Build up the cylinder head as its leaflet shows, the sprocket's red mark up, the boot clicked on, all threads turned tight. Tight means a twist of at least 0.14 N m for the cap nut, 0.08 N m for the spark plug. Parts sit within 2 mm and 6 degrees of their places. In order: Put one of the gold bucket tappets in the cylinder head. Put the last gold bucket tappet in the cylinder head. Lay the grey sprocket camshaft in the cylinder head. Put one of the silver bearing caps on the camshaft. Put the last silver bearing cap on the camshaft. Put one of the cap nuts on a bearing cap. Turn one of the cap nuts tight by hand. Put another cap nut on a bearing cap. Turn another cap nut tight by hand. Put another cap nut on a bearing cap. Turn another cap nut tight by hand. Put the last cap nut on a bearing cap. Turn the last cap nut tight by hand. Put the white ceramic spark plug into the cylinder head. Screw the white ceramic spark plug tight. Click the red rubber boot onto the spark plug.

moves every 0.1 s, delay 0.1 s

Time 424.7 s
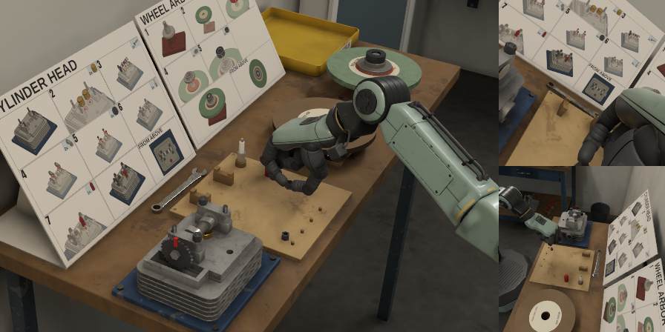C533 R527708551494600505417492556001t522541628i525568631m508554576r487552568e609673468

R465485467499485501500
R464485468499485501500
R464485468499484501500
R464486468499484501500
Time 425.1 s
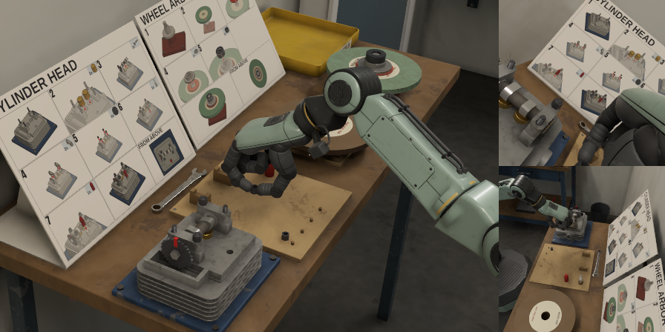C533 R511701537493600503407492535001t522541628i525568631m508554576r487552568e604671470

R464485468499485500500
R464485468499485501500
R466486468499485501500
R468488469499486501500
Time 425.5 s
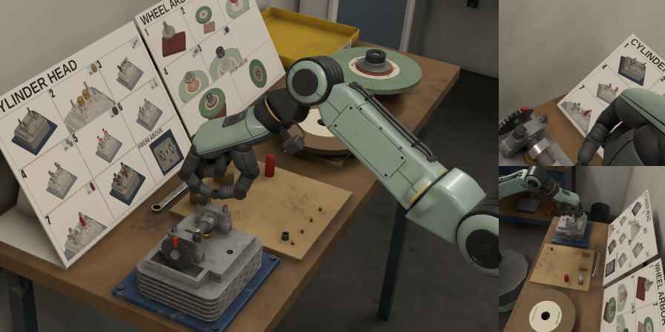C533 R494695523492600500401492512001t522541628i525568631m508554576r487552568e595669473

R470492473500487501500
R474498477500489501500
R483507485499491501500
R491515492499493501500
